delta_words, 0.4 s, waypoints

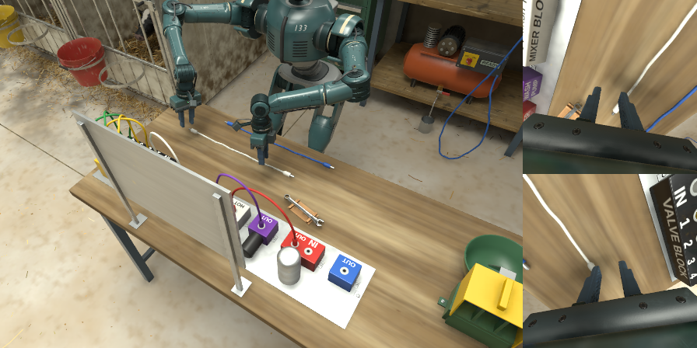R -351 974 1112, -15 98 -12, -75 -19 -63, 30. L -52 972 902, -1 98 -18, 30 17 94, 30. Base. Camera 1889, -5 76 65, 100 6 0

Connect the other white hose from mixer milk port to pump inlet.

R right 20 away 28 tipaway 23 ccw 13 tipleft 10 L right 63 away 8 tipnear 1 cw 14 tipright 22 B500500500
